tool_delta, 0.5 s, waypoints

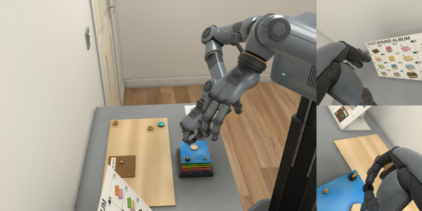R 112 871 990, 1 100 -1, -87 0 -50, 5, tips 17 30 107, 25 58 109, 6 45 63, -13 42 57. L 140 491 636, 0 100 0, 79 0 61, 96, tips 17 13 122, 29 -106 123, 6 -107 125, -18 -107 121. Base. Camera 1858, -2 58 82, 100 3 0

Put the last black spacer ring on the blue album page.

R554481514501501497495t501505499i499493496m500500500r500501500 L500500500 B500500500
